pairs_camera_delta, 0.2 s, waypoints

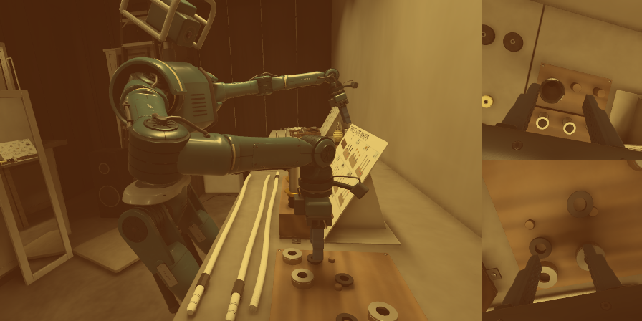R 163 183 601, 7 97 23, -15 24 -96, 54. L 476 -182 1254, 38 91 15, -16 22 -96, 56. Base. Camera 388, -7 -97 -23

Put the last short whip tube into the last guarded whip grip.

R: position x=+0 y=+0 z=+0 | L: position x=+6 y=-2 z=+6 rotation rx=+0.2 ry=+0.0 rz=-0.3
